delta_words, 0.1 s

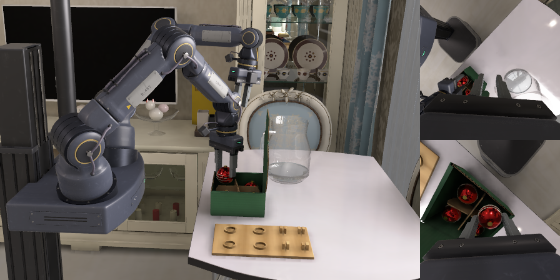R 56 564 1534, 0 100 0, -65 0 76, 54. L 109 391 1737, -14 99 -7, 77 16 61, 28. Base. Camera 1413, 0 29 96, 100 -1 0

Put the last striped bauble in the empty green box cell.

R right 1 down 24 tipaway 0 close 4 L right 0
